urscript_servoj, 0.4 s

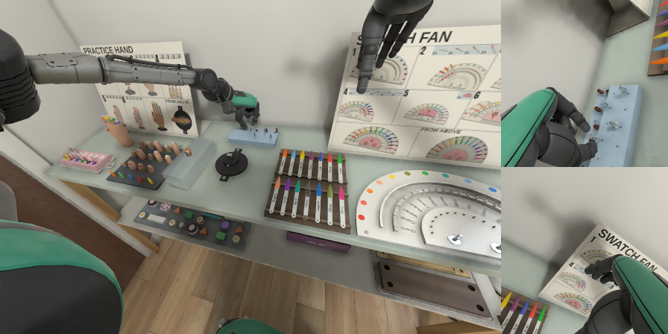R joints 111 17 -69 83 -120 97 -121, 602 4 257, 0 0 -100, 100 0 0, 96, tips 15 -12 123, 21 106 124, 4 106 125, -13 107 122, -28 104 102. L joints -44 129 38 86 122 -24 -26, 662 292 57, 18 9 -98, -79 61 -9, 6, tips 15 -32 125, 15 -62 126, 7 -44 74, -10 -40 66, -22 -39 59. Torso joints 162. Camera 181 37 403, 61 35 -71, 40 -91 -10
servoj([1.9334, 0.2925, -1.2030, 1.4489, -2.0891, 1.6915, -2.1101]) # right
rq_move(0) # right
set_thumb([0.015, -0.012, 0.123]) # right
set_index([0.021, 0.106, 0.124]) # right
set_middle([0.004, 0.106, 0.125]) # right
set_ring([-0.013, 0.107, 0.122]) # right
set_little([-0.028, 0.104, 0.102]) # right
servoj([-0.7684, 2.2596, 0.6583, 1.4962, 2.1232, -0.4275, -0.4518]) # left
rq_move(239) # left
set_thumb([0.015, -0.032, 0.125]) # left
set_index([0.015, -0.062, 0.126]) # left
set_middle([0.007, -0.044, 0.074]) # left
set_ring([-0.010, -0.040, 0.066]) # left
set_little([-0.022, -0.039, 0.059]) # left
set_torso([0.162])

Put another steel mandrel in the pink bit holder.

servoj([-0.7970, 2.2617, 0.6610, 1.4895, 2.1203, -0.4054, -0.4582]) # left
set_thumb([0.014, -0.032, 0.125]) # left
set_ring([-0.010, -0.040, 0.065]) # left
set_little([-0.021, -0.039, 0.059]) # left
